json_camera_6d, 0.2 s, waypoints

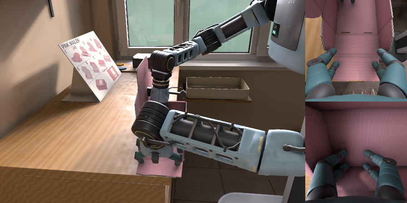R 21 66 874, -5 91 42, -14 41 -90, 36, tips 19 -26 131, 19 25 131, -19 26 131, -19 -26 131. L 21 153 662, 10 50 86, 99 3 -13, 92, tips 18 56 131, 19 -53 132, -19 -52 132, -19 50 132. Base. Camera 1181, -3 -91 -41
{"right": {"position": [0.021, 0.066, 0.874], "rotation": [0.989, 0.104, -0.106, -0.140, 0.412, -0.900], "gripper": 0.036, "thumb": [0.019, -0.026, 0.131], "index": [0.019, 0.025, 0.131], "middle": [-0.019, 0.026, 0.131], "ring": [-0.019, -0.026, 0.131]}, "left": {"position": [0.021, 0.153, 0.662], "rotation": [0.095, -0.866, 0.491, 0.991, 0.033, -0.133], "gripper": 0.092, "thumb": [0.018, 0.056, 0.131], "index": [0.019, -0.053, 0.132], "middle": [-0.019, -0.052, 0.132], "ring": [-0.019, 0.050, 0.132]}, "base": [0.000, 0.000, 0.000]}

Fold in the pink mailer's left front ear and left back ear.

{"right": {"position": [0.020, 0.075, 0.879], "rotation": [0.988, 0.117, -0.101, -0.141, 0.412, -0.900], "gripper": 0.036, "thumb": [0.018, -0.025, 0.132], "index": [0.019, 0.028, 0.132], "middle": [-0.019, 0.027, 0.132], "ring": [-0.019, -0.026, 0.131]}, "left": {"position": [0.019, 0.155, 0.663], "rotation": [0.096, -0.874, 0.477, 0.990, 0.032, -0.141], "gripper": 0.112, "thumb": [0.018, 0.095, 0.112], "index": [0.019, -0.092, 0.115], "middle": [-0.019, -0.094, 0.113], "ring": [-0.019, 0.094, 0.113]}, "base": [0.000, 0.000, 0.000]}
